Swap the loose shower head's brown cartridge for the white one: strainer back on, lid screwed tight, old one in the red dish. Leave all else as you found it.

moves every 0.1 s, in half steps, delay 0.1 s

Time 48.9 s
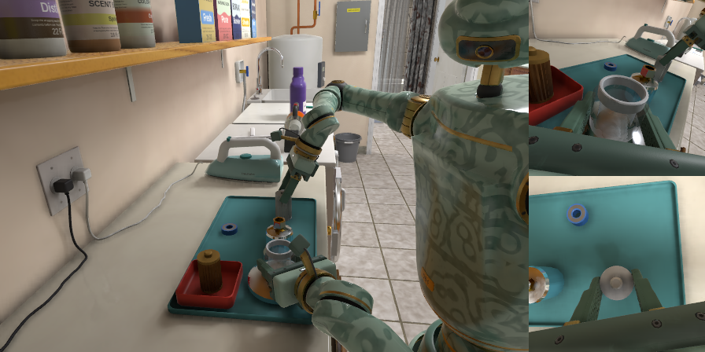C523 R509600456457590498495500600042e554546526 L502603395457520588590500543060e575612298

R500478500500496500500
R501454498500492500500
R501434498500488500500
R500420492500484500500
R499424468498482499500
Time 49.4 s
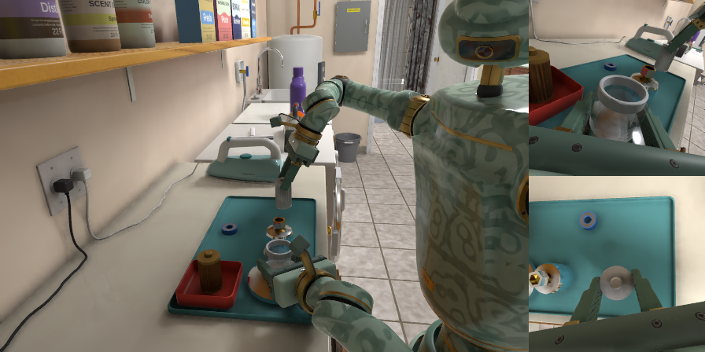C523 R509587455457590494486499599042e556541527 L502603395457520588590501543060e575612298

R496436443498480499500
R494458419500480500500e445462453
R494476405500480500500
R494484398500480500500
R493488396499480502500
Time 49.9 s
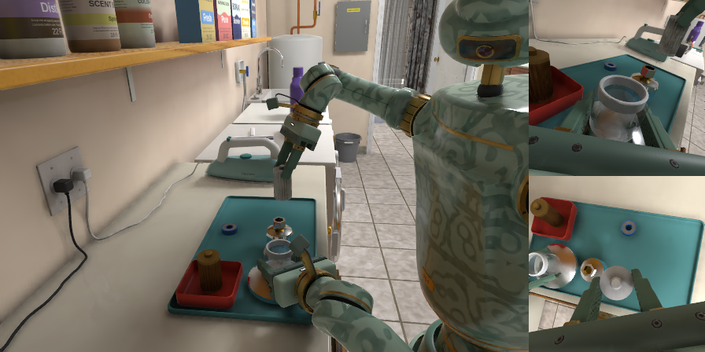C523 R507576433460590486467499594042e541532512 L502603395457520588590501543060e575612298

R493488396498482501500
R495486396498482499500
R495486396500480500500
R494488398499480502500
R494494400498482501500
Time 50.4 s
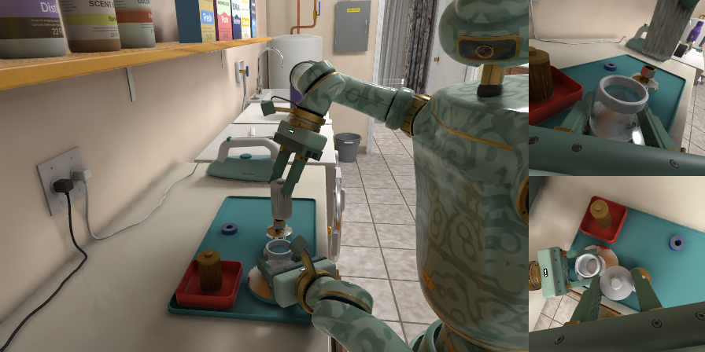C523 R505573404463590480450499587042e527528488 L502603395457520588590501543060e575612298

R493502408498482501500
R495518438498484501500
R498528470498486501500
R498520491
R501508498500498500500
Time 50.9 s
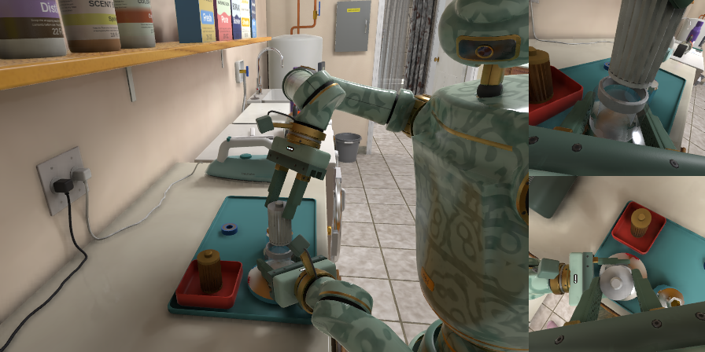C523 R504577390465590474439500580042e523531477 L502603395457520588590501543060e575612298

hold
R499498502
hold
R499502502
R499506502
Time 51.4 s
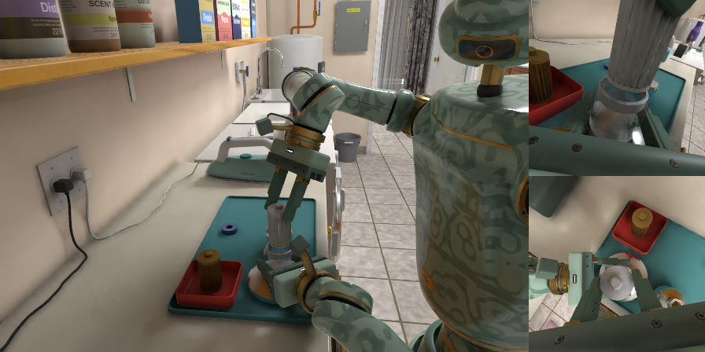C523 R504577390466590474439500580042e523531477 L502603395457520588590501543060e575612298

R499510502
R500516500
R502522501
R502528501
R502542501
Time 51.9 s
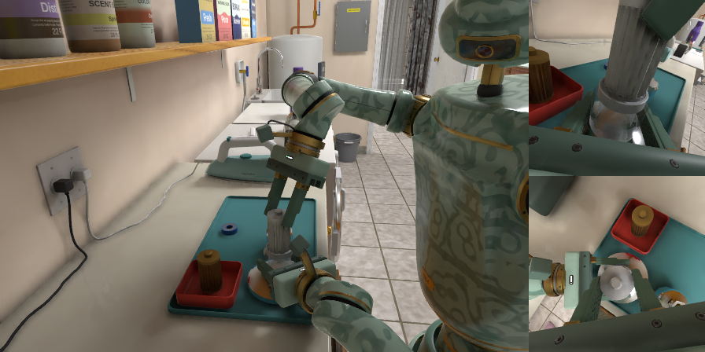C523 R504581390465590473439500580042e522533477 L502603395458520588590500543060e575612298

R500554500
R502550501
R502546501
R500538500
R500528500
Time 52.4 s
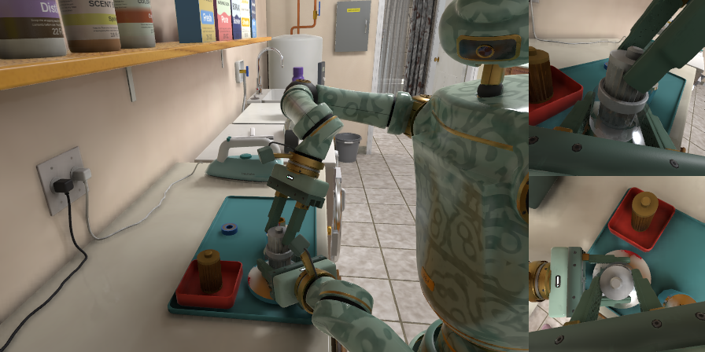C523 R504591390465590473439500580042e521539477 L502603395457520588590500543060e575612298

R500518500
hold
hold
R500508500501500498518
R500504500
hold
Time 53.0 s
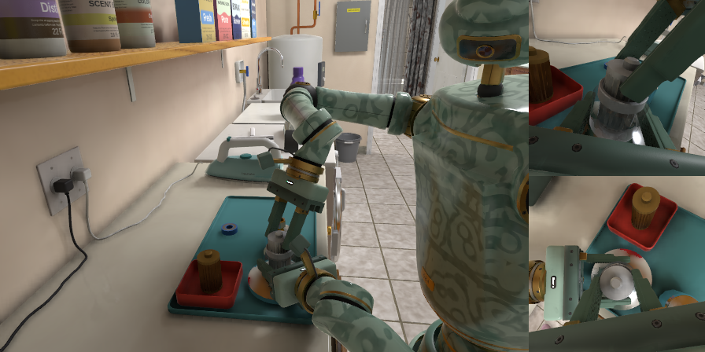C523 R504593390465590474439500580060e521540477 L502603395457520588590500543060e575612298

R502494501
R502476501500504500500
R499454502499508502500
R495436511499514504500
R486436525499518504500
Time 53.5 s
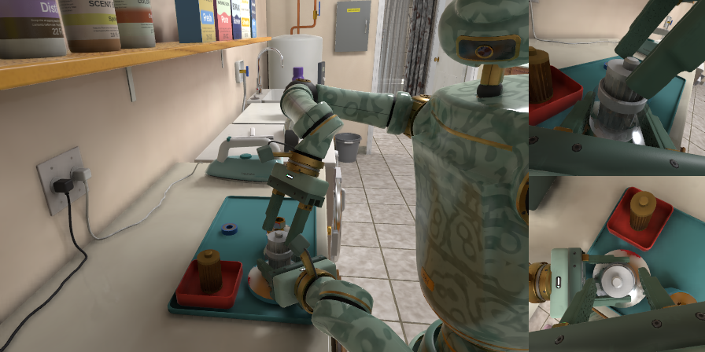C523 R504586391463590475443500582060e522535477 L502603395458520588590500543060e575612298

R469470549499518502500
R454512572499520502500
R449538583499520504500
R449544583499518504500
R451546582499516504500
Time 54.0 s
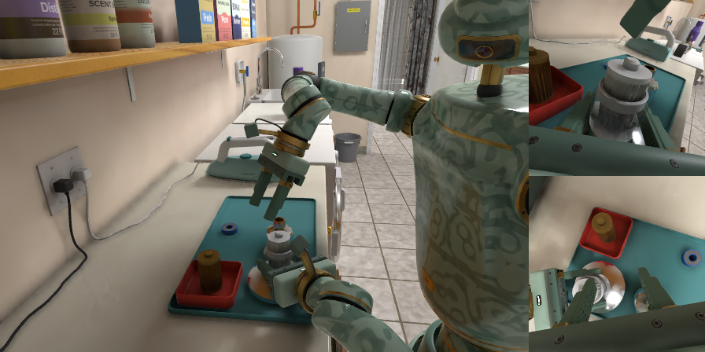C523 R494585408457588481459499591060e526537492 L502603395458520588590500543060e575612298

R451546582499518504500
R451546582499518504500
R452544580499516504500
R452546580501516504500e524524540
R455546575501516502500e522522533
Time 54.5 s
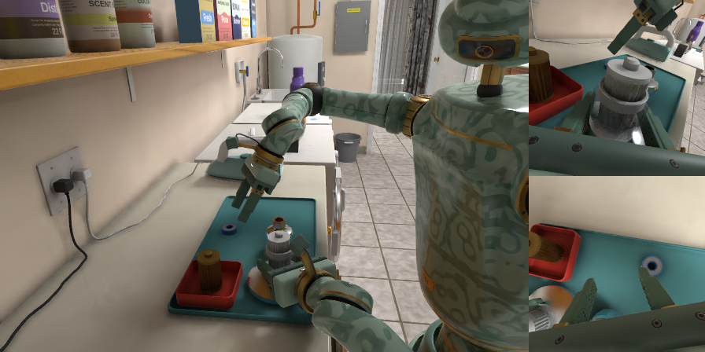C523 R480598430452587487474500597060e533546506 L502603395458520588590500543060e575612298

R468540551499514502500e513522520
R483534530499510502500
R492518512499506502500
hold
hold
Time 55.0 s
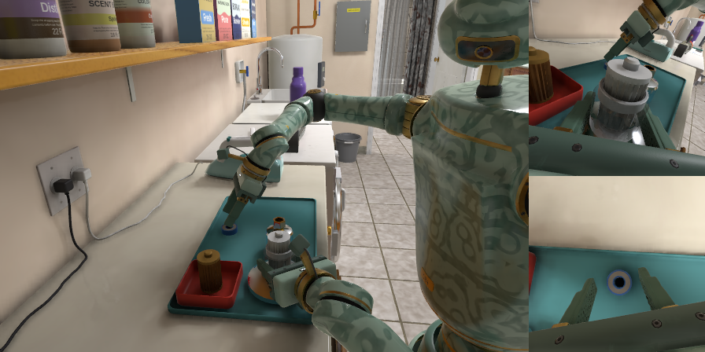C523 R473606440449586491483500599060e535550509 L502603395458520588590500543060e575612298

R500516500
R499534502
R500536500
R500528500
R500514500
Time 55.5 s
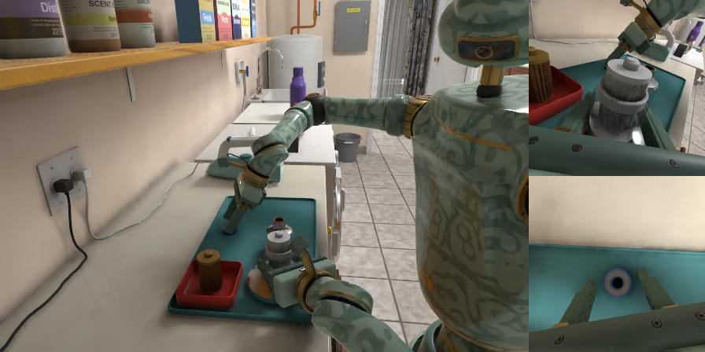C523 R473613440449586491483500599060e535554508 L502603395458520588590500543060e575612298

R502504501
hold
hold
hold
R501498498500500500478
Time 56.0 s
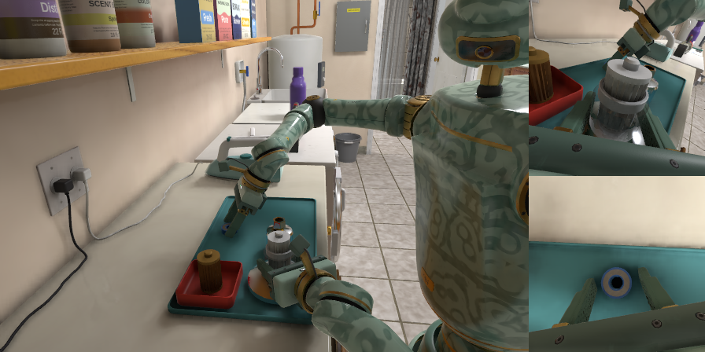C523 R473614440449586491483500599060e535554508 L502603395458520588590500543060e575612298

hold
hold
hold
R502496501500500500497
R502478501500496500500
R502456499500492500500
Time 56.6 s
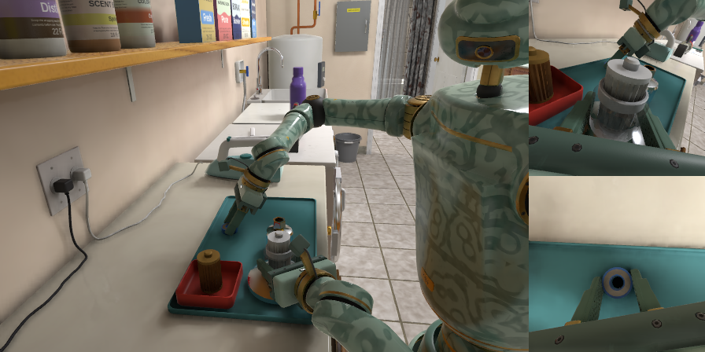C523 R474612440449586491482500598040e535553509 L502603395458520588590500543060e575612298

R508438486500488500500
R519430472500484500500
R532436449500482500500
R543450429500482500500
R548458420500482500500e478466462
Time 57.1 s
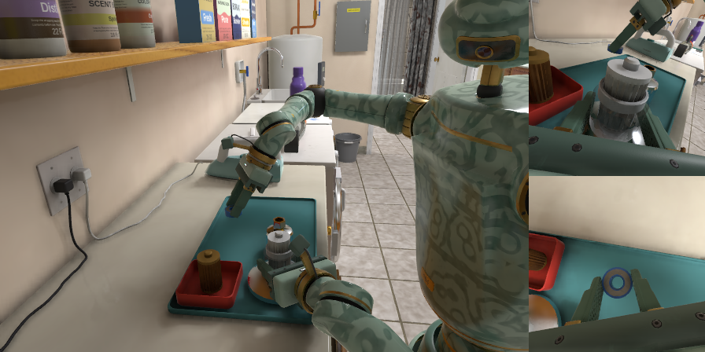C523 R480595429451586484468500595040e533545506 L502603395457520588590500543060e575612298

R549460418500484500500
R551462419500484500500
R551464417498482499500
R551464417499482498500
R551464419501482498500
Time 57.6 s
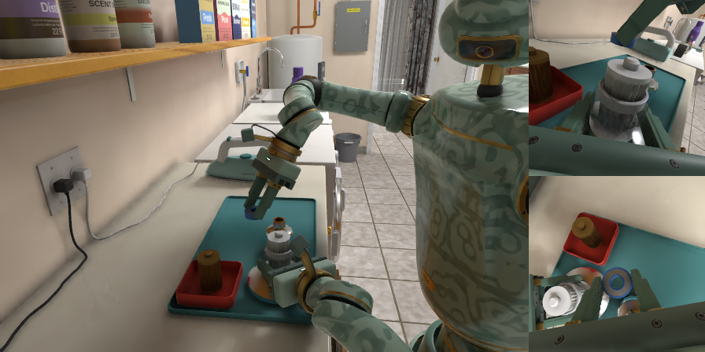C523 R494585406454586476453500588040e526537492 L502603395458520588590500543060e575612298

R550470421500482500500
R547478424500482500500
R532502449500484500500
R516522473498488499500
R507520492498494499500
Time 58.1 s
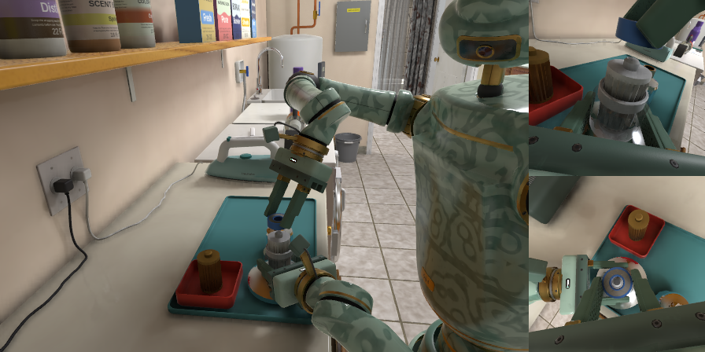C523 R504583390459586470440500580040e523535479 L502603395458520588590500543060e575612298

hold
hold
hold
hold
hold
R499500502
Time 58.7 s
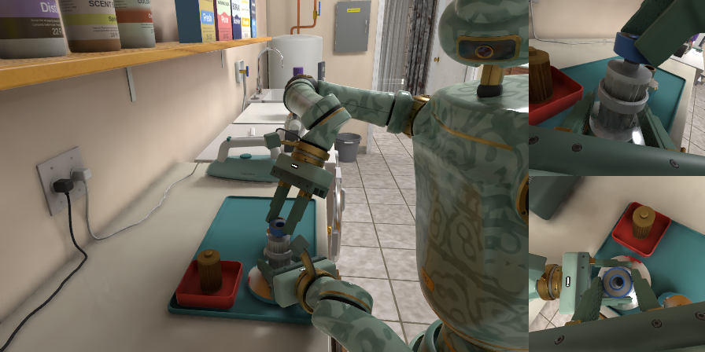C523 R505584390459586469440500580040e522536479 L502603395458520588590500543060e575612298

hold
hold
R500498500
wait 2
R500504500
R500508500
R500512500
